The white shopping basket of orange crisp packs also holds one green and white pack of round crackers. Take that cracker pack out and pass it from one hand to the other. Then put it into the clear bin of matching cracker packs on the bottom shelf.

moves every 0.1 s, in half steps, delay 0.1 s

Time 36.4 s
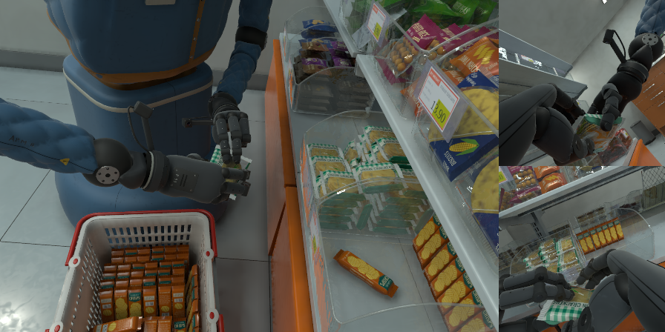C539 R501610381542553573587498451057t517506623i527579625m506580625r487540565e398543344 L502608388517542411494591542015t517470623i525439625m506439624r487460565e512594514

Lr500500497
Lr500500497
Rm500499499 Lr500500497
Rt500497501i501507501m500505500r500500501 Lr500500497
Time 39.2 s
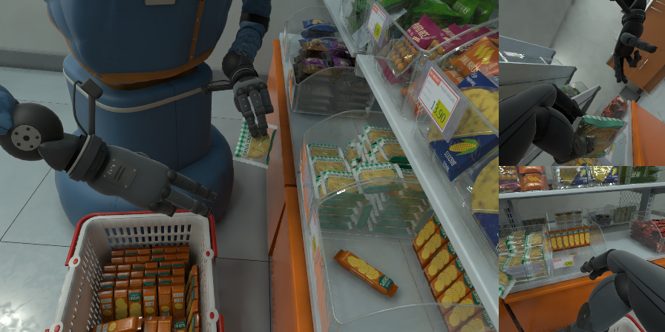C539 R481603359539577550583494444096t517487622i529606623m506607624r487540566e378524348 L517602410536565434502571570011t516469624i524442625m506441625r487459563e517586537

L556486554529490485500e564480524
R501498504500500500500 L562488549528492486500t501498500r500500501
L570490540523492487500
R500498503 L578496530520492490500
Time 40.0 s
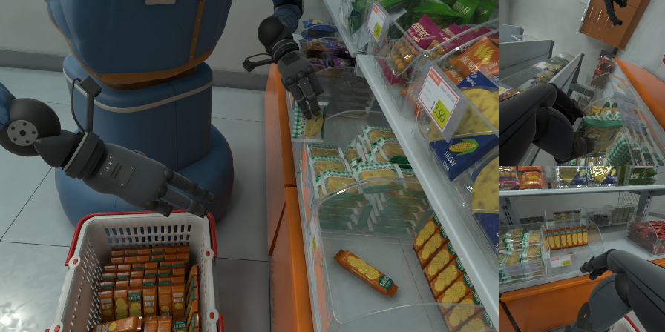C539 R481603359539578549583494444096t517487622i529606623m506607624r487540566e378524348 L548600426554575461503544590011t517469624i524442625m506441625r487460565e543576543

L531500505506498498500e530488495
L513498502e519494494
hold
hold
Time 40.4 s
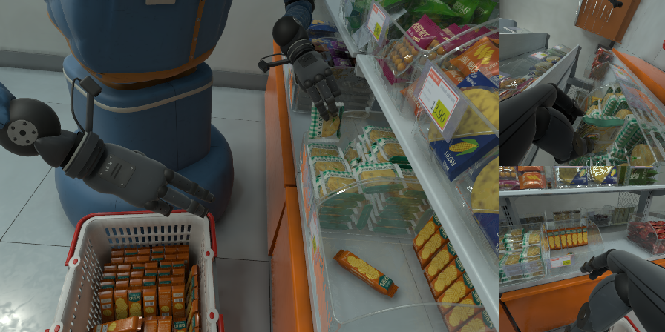C539 R481602359539578549583494444096t517487622i529606623m506607624r487540566e378524348 L554601427555576464503541591011t517469624i524442625m506441625r487460566e547574542

hold
hold
hold
Le473514503
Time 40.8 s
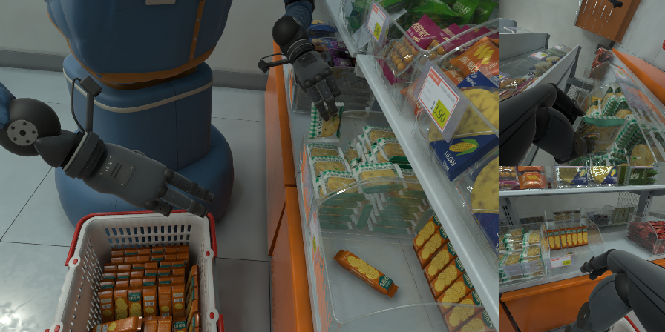C539 R481602359539578549583494444096t517487622i529606623m506607624r487540566e378524348 L554601427555576464503541591011t517469624i524442625m506441625r487460566e547574542

Le444524507
Le433526506
Le432526502
Le431524497
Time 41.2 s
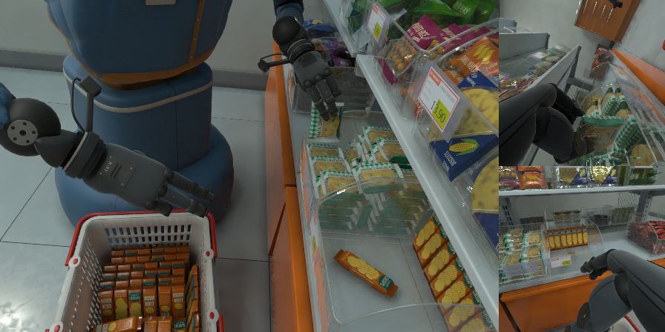C539 R481602359539578549583494444096t517487622i529606623m506607624r487540566e378524348 L554601427555576464503541591011t517469624i524442625m506441625r487460566e534580544

Le431522495
Le448514493
hold
hold
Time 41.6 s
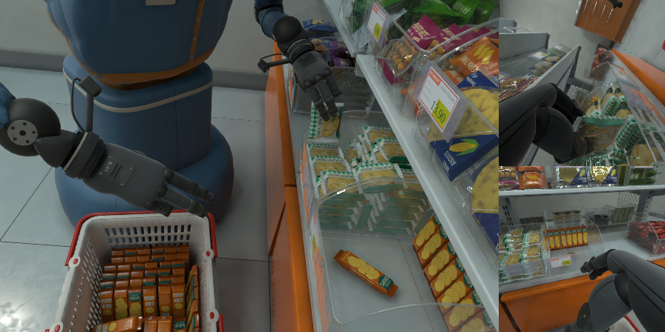C539 R481602359539578549583494444096t517487622i529606623m506607624r487540566e378524348 L554601427555576464503541591011t517469624i524442625m506441625r487460566e524582543

hold
hold
hold
L503512500
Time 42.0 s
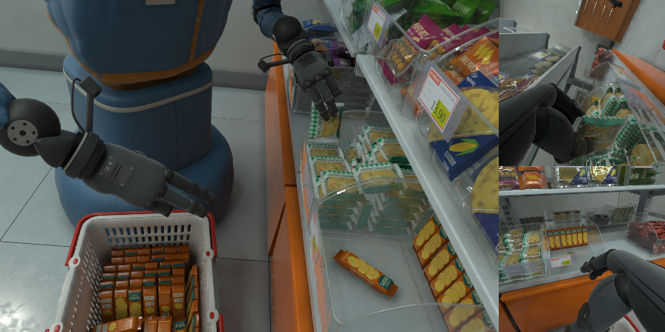C539 R481603359539578549583494444096t517487622i529606623m506607624r487540566e378524348 L554601427555576465503541591011t517469624i524442625m506441625r487460566e523582543

L509524498
L510530496
L510530496
L510530496t500500499i500498500m500498499
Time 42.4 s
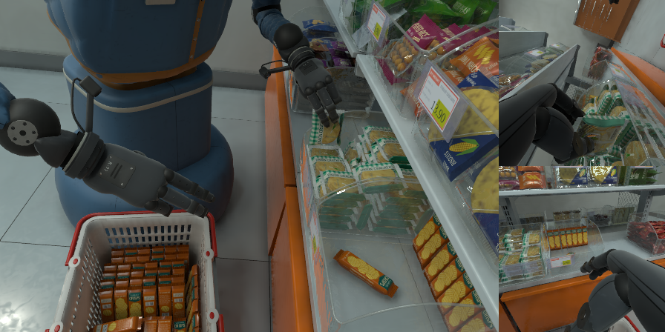C539 R481603359539578549583494444096t517487622i529606623m506607624r487540566e378524348 L555606426555576464502541591011t517469624i524442625m506441625r487460566e522583543

L509526495t500505500i501492501m500492500
L504514499500500500500t500508500i501488500m500489500r500500501
L501502501i501490500m500491500
hold
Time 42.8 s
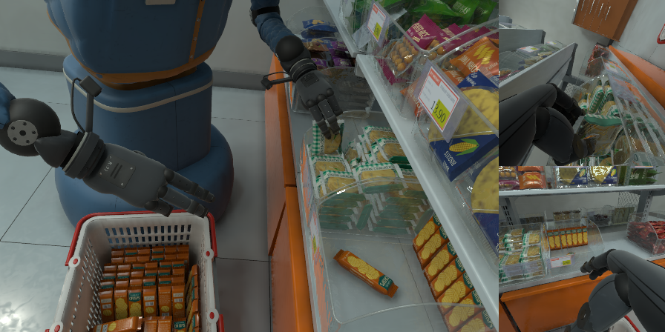C539 R481602359539578549583494444096t517487622i529606623m506607624r487540566e378524348 L557611425555576465503541591026t517475624i525433625m506432625r487460566e522583542

hold
hold
hold
hold
L491486508t500502500i500498500m500498500
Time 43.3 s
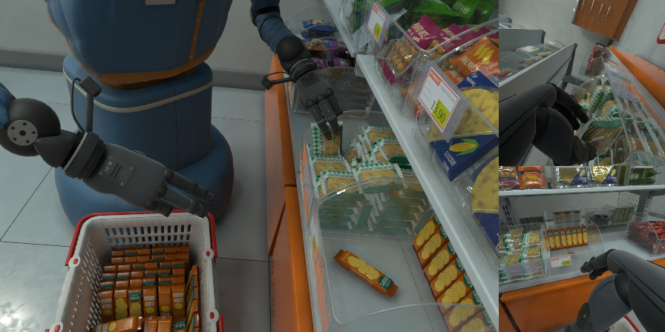C539 R481602359539578549583494444096t517487622i529606623m506607624r487540566e378524348 L557611425555576465502541591031t517477624i526429625m506429625r487460567e522583541

L482476513t500501500i500499500m500499500
L478470517t500503500i500497500m500497500
L473472518t500501500i500499500m500499500
L468474521t500505500i500495500m500495500
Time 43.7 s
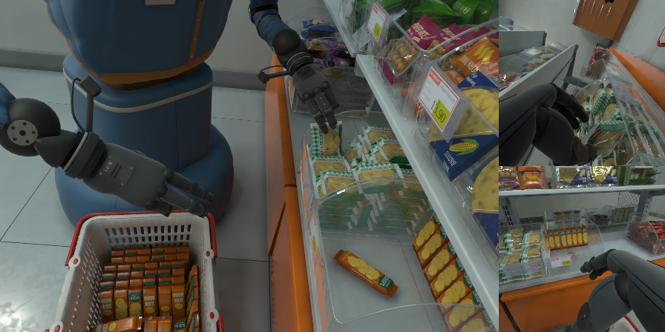C539 R481602359539578549583494444096t517487622i529606623m506607624r487540566e378524348 L554607428555576465502541591035t517479624i526428625m506428625r487460567e520582544

L459478523t500501500i500499500m500499500
L442484525t500506500i501494500m500494500
L427490530t500501500i500499500m500499500
L423490531t500506500i501494500m500494500
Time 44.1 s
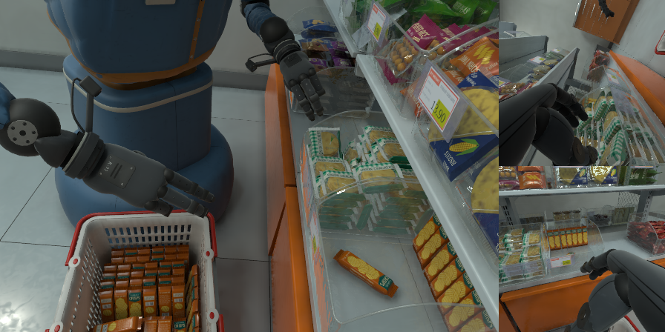C539 R481603359539578549583494444096t517487622i529606623m506607624r487540566e378524348 L544603432555576465502541591042t516482624i526424625m506424625r487460567e511580549

L429492528t500501500i500499500m500499500
L445494519t500506500i501494500m500494500
L464496513500502500500t500511500i501490500m500490500
L481496509
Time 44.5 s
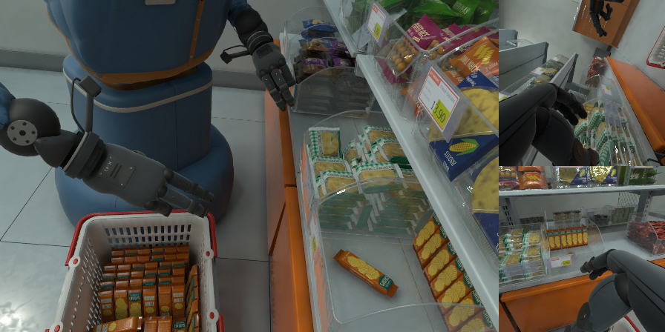C539 R481602359539578549583494444096t517487622i529606623m506607624r487540566e378524348 L529602438555576465503541591053t516488624i527418625m506418625r487460567e493572554

hold
hold
hold
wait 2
L501500501
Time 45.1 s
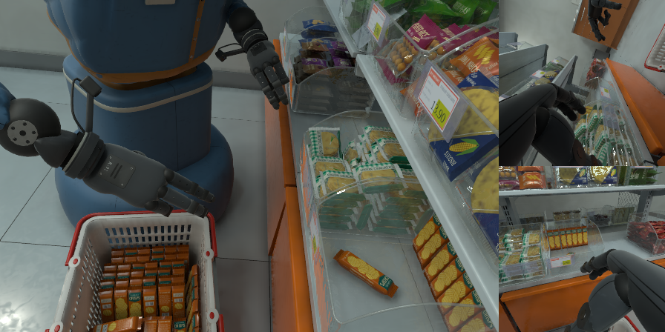C539 R481603359539578549583494444096t517487622i529606623m506607624r487540566e378524348 L527601439555576464503541591070t516497624i527410625m506410625r487460567e492571555

hold
hold
L500498503
hold
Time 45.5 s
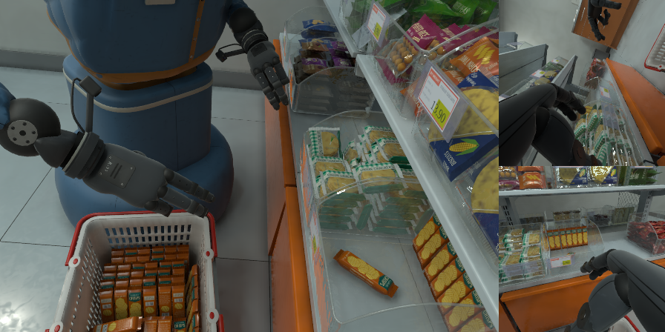C539 R481603359539578549583494444096t517487622i529606623m506607624r487540566e378524348 L527602439555576464503541591070t516497624i527410625m506410625r487460567e492571555

hold
hold
hold
hold
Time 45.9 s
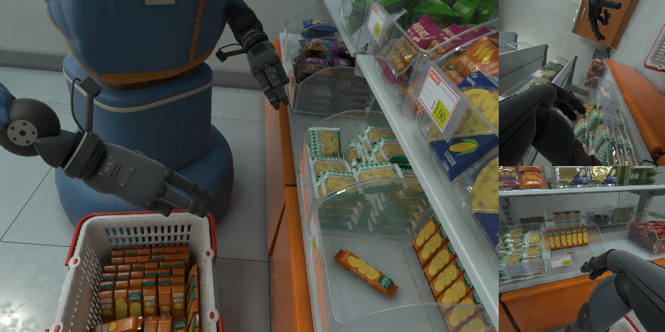C539 R481603359539578549583494444096t517487622i529606623m506607624r487540566e378524348 L527602439555576464503541591070t516497624i527410625m506410625r487460567e492571555

hold
hold
hold
hold
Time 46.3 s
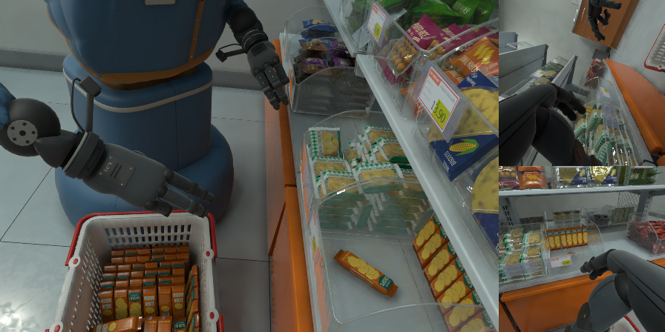C539 R481603359539578549583494444096t517487622i529606623m506607624r487540566e378524348 L527602439555576464503541591070t516497624i527410625m506410625r487460567e492571555

done
